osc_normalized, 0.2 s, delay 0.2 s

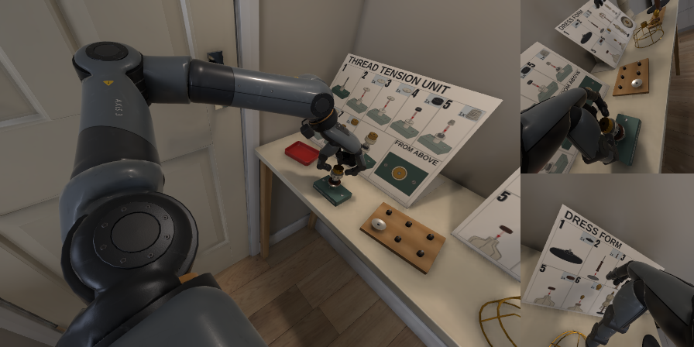R 592 -162 227, 0 0 -100, 88 -48 0, 96, tips 17 -13 122, 29 106 123, 6 107 125, -18 107 121. L 547 259 79, -1 0 -100, -64 77 1, 18, tips 17 -23 107, 26 -70 109, 6 -44 74, -13 -41 66. Camera 105 63 471, 49 55 -67, 75 -66 0

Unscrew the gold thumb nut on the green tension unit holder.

[0.000, 0.000, 0.000, 0.000, 0.000, 0.000, -1.00, 0.000, 0.000, 0.000, 0.000, 0.000, 0.000, 0.000, 0.000, 0.000, 0.000, 0.000, 0.000, -0.002, -0.005, 0.005, -0.006, -0.002, -0.576, 0.69, 0.000, 0.005, 0.000, -0.001, -0.006, 0.000, 0.000, 0.000, 0.002, 0.000, 0.006, 0.008]
